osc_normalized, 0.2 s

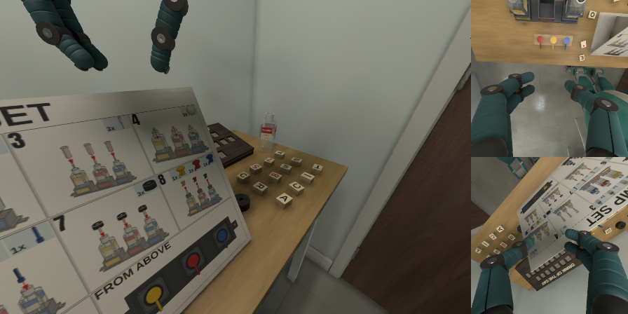R 382 -120 304, 4 3 -100, 61 79 5, 48, tips 0 -33 145, 12 32 147, -12 32 147. L 277 423 362, 0 0 -100, 0 -100 0, 47, tips 0 33 146, 12 -32 147, -12 -32 147. Base. Head -45 29. Camera 172 -65 288, 62 -63 -48, -71 -70 0

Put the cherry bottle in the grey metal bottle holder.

[0.000, 0.000, 0.000, 0.000, 0.000, 0.000, 0.23, 0.000, 0.000, 0.000, 0.000, 0.000, 0.000, 0.000, 0.000, 0.000, 0.000, 0.000, 0.000, 0.000, 0.000, 0.000, 0.24, 0.000, 0.000, 0.000, 0.000, 0.000, 0.000, 0.000, 0.000, 0.000, 0.000, 0.000, 0.000, 0.000, 0.000]
